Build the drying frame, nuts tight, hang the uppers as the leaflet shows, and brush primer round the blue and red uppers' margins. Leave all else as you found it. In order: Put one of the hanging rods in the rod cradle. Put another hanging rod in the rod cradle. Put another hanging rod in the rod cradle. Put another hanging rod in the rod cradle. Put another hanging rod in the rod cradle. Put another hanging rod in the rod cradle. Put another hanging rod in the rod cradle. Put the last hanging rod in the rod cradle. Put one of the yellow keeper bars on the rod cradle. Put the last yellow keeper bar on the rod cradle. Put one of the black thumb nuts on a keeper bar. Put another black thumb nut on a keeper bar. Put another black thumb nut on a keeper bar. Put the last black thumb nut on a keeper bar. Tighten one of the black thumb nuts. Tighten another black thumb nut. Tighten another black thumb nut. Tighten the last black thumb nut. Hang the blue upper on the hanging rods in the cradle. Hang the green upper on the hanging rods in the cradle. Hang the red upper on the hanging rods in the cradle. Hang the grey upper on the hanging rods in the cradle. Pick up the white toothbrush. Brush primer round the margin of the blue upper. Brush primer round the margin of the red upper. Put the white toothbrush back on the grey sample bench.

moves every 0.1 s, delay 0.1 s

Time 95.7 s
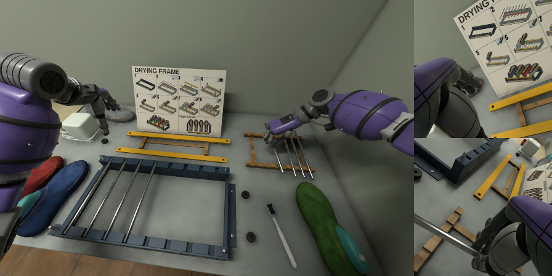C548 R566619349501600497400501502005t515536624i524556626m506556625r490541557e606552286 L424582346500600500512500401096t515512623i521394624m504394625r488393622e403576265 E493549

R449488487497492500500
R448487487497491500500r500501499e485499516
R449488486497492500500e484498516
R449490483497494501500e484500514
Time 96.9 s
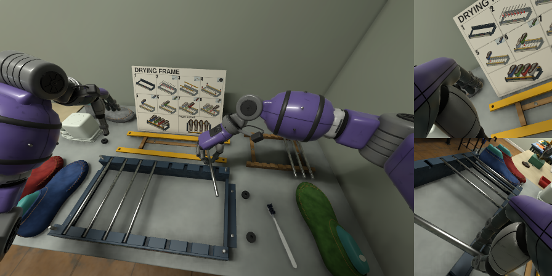C548 R501611323495599491401494490005t515536624i523555626m506556625r490543556e591555298 L424582346500600500512500401096t515512623i521394624m504394625r488393622e403576264 E493549

R456504467501508507500e485512503
R456504468501508507500
R456505467501508506500
R456504467501508506500
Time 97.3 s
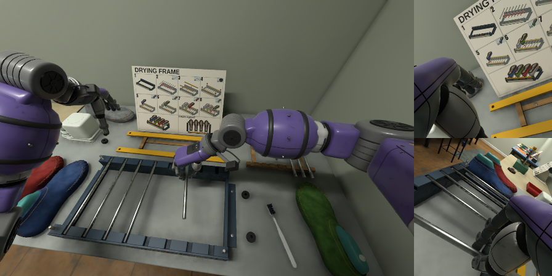C548 R482613310485599494401485501005t515536624i523555626m506556625r490543556e585561299 L424582346500600500512500401096t515512623i521394624m504394625r488393622e403576265 E493549

R462506472501508506500
R470511479501506505500
R482511487501504503500
R493506495
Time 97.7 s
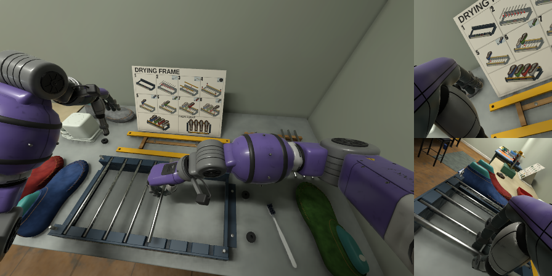C548 R466616298477597497403477511005t515536624i523555626m506556625r490543556e575573297 L424582346500600500512500401096t515512623i521394624m504394625r488393622e403576265 E493549

R499501499
hold
hold
R501505500499501500500
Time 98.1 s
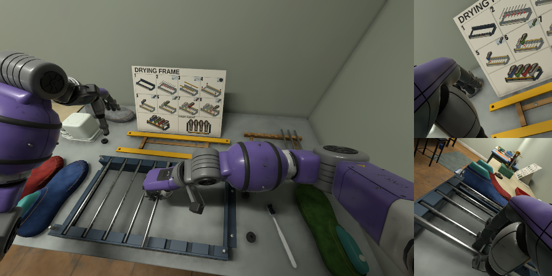C548 R463618297475597498404476512005t515536624i523555626m506556625r490543556e573576296 L424582346500600500512500401096t515512623i521394624m504394625r488393622e403576264 E493549

R501509501498503500500
R501510502
R501507504
R501505505501500500500
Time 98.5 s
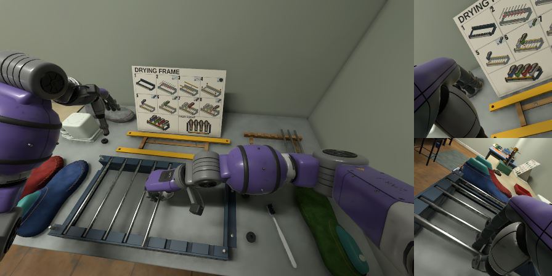C548 R464621297475597497404476515005t515536624i523555626m506556625r490543556e573578295 L424582346500600500512500401096t515512623i521394624m504394625r488393622e403576264 E493549

R500503504502500500500
R500503502503500500500
R500504500504500500500
R500503500503500499500
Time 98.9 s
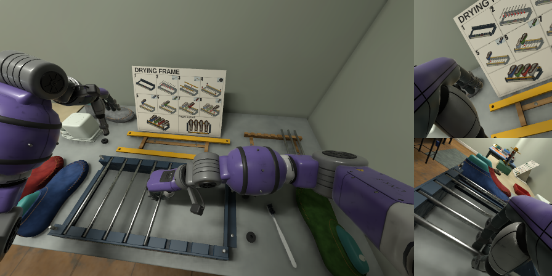C548 R464623299475597500404476514005t515536624i523555626m506556625r490543556e574578294 L424582346500600500512500401096t515512623i521394624m504394625r488393622e403576265 E493549

R500501500
R500500500501500500500
hold
hold
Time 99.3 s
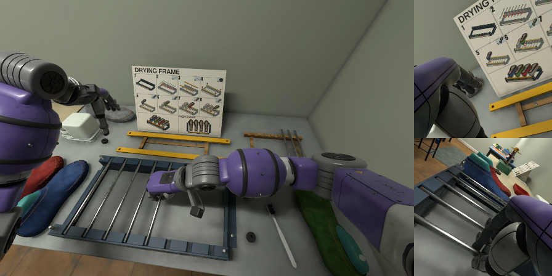C548 R464623299476597502404476514005t515536624i523555626m506556625r490543556e573579293 L424582346500600500512500401096t515512623i521394624m504394625r488393622e403576265 E493549

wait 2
Rt501508498i499496499m500497499
Rt501500500i500499500m500499500
Rt500499500i500501500m500501500
Rt500499500i500502500m500502500
Rt500498500i500502500m500503500
Rt500498500i500503500m500503500
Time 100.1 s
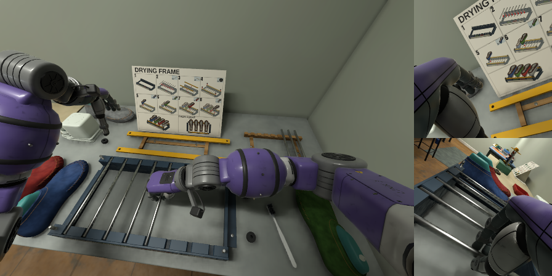C548 R464623299476597502404476514009t515534625i524557626m507557626r490543556e573579293 L424582346500600500512500401096t515512623i521394624m504394625r488393622e403576265 E493549

Rt500494500i500507500m500506500r500499504
Rt500497499i500506499r500498506
Rt500498500r500498508
hold
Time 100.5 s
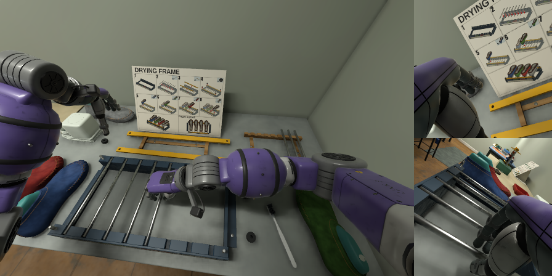C548 R464623299476597502404476514018t515529625i523563626m507563626r490542559e573579293 L424582346500600500512500401096t515512623i521394624m504394625r488393622e403576265 E493549

Rr500500504
Rr500500502
hold
hold
R501493500
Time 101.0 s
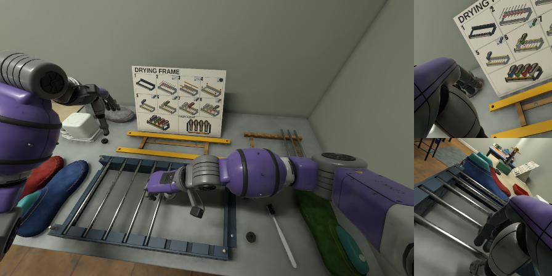C548 R464623299476597502404476514020t515529625i524564625m507564626r490540565e573579293 L424582346500600500512500401096t515512623i521394624m504394625r488393622e403576265 E493549

R501479501
R509471506500500497500
R524474514499500494500
R537482522499500491500
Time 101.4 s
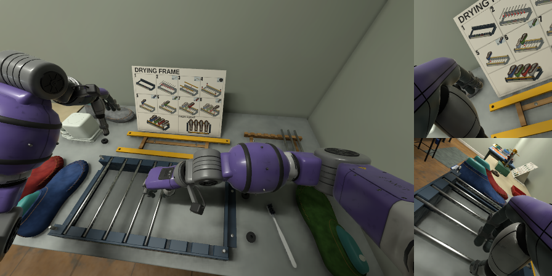C548 R465616299477597502404477514020t515529625i524564625m507564626r490540566e575575296 L424582346500600500512500401096t515512623i521394624m504394625r488393622e403576265 E493549

R544489526498499489500
R545494527498499488500e525466505
R547496529499500488500
R548497528499500488500
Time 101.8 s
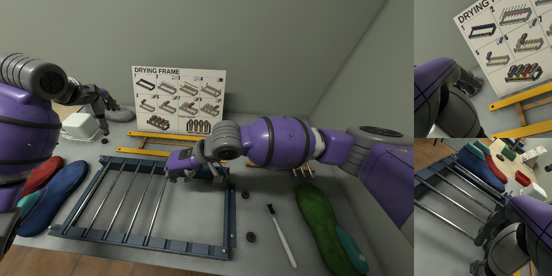C548 R484611310492600500401492513020t515529625i524564625m507564626r490540566e585562299 L424582346500600500512500401096t515512623i521394624m504394625r488393622e403576264 E493549

R549498527498499488500
R549500526498499489500
R549502525499500490500
R549505522499500491500
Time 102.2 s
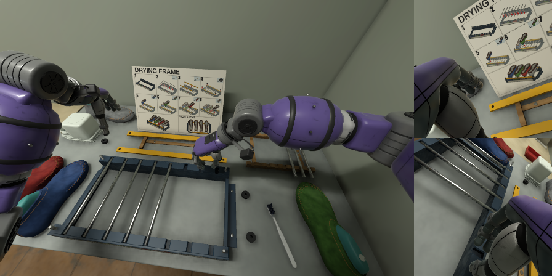C548 R505610321508600498401509513020t515529625i524564625m507564626r490540566e595553296 L424582346500600500512500401096t515512623i521394624m504394625r488393622e403576264 E493549

R549506521499500492500e517489490
R550508521500500492500e515490490
R551509520500499492500e514493489
R551510519499499493500e512495489
